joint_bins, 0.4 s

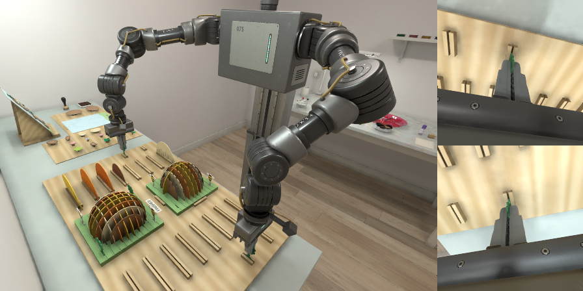R joints 82 36 -121 76 -53 2 42, 549 -362 66, 0 0 -100, 100 0 0, 2. L joints 83 36 -124 76 -52 3 43, 549 367 66, 0 0 -100, 100 0 0, 2. Torso joints 917. Base. Camera 913 555 613, -65 -58 -50, -69 72 5

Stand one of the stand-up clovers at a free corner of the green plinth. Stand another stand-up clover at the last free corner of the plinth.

153 135 126 157 114 130 144 1 152 134 126 152 114 131 141 0 126 128 128 128
